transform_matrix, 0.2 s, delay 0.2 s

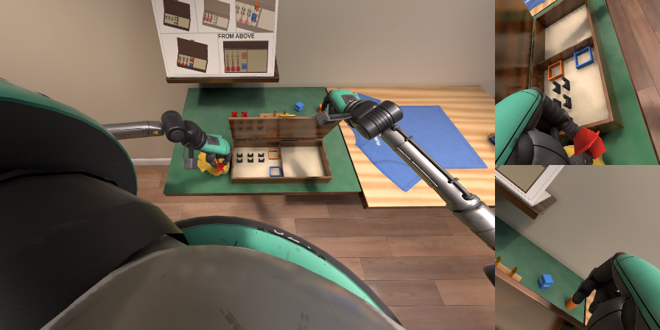R 556 -24 221, 32 15 -93, 85 39 36, 16, tips 15 25 124, 15 68 125, 6 43 74, -10 40 66, -21 39 60. L 310 244 102, -8 8 -99, -68 73 11, 0, tips 16 -36 123, 17 -55 124, 7 -45 62, -10 -43 56, -22 -42 50. Base. Head 24 59. Camera 64 28 637, 46 21 -86, 41 -91 0
right matrix: -0.421 0.848 0.322 0.556 0.907 0.393 0.150 -0.024 0.000 0.355 -0.935 0.221; gripper: 0.016; thumb: 0.015 0.025 0.124; index: 0.015 0.068 0.125; middle: 0.006 0.043 0.074; ring: -0.010 0.040 0.066; little: -0.021 0.039 0.060
left matrix: -0.732 -0.676 -0.079 0.310 -0.681 0.728 0.083 0.244 0.001 0.114 -0.993 0.102; gripper: 0.000; thumb: 0.016 -0.036 0.123; index: 0.017 -0.055 0.124; middle: 0.007 -0.045 0.062; ring: -0.010 -0.043 0.056; little: -0.022 -0.042 0.050
base: 0.000 0.000 0.000
head: 0.418 1.037

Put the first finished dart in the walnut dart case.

right matrix: -0.421 0.848 0.322 0.556 0.907 0.393 0.150 -0.024 0.001 0.355 -0.935 0.221; gripper: 0.015; index: 0.015 0.069 0.125; middle: 0.006 0.043 0.075; little: -0.020 0.039 0.060
left matrix: -0.861 -0.509 0.003 0.321 -0.477 0.810 0.341 0.209 -0.176 0.292 -0.940 0.088; thumb: 0.021 -0.061 0.112; index: 0.020 -0.032 0.113
head: 0.417 1.036
